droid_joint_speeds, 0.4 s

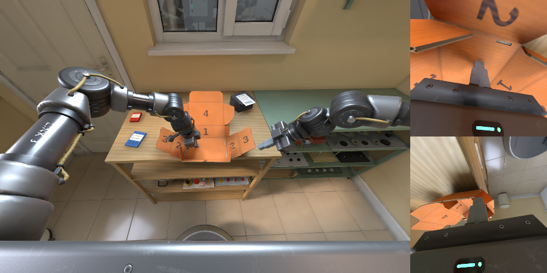R joints 103 59 -116 120 -40 9 62, 465 -240 127, 12 56 -82, -99 4 -12, 0. L joints 93 12 -118 90 -47 -3 81, 554 46 17, 14 -24 -96, 99 6 13, 0. Torso joints 729. Base. Head 0 50. Camera 124 0 601, 64 0 -76, 0 -100 0

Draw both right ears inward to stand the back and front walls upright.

[0.01, -0.29, 0.10, -0.32, -0.05, 0.17, 0.10, 0.56, 0.00, 0.00, 0.00, 0.00, 0.00, 0.00, 0.00, 1.00, 0.000, 0.000, 0.000, 0.000, 0.00, 0.00]
